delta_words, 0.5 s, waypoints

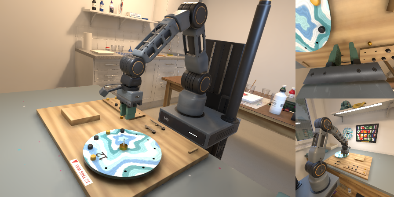R -41 307 663, 0 100 0, -65 0 76, 26. Base. Camera 393, 4 33 94, 99 -12 0

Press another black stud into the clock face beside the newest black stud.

R right 20 down 11 away 161 tipaway 0 B500500500
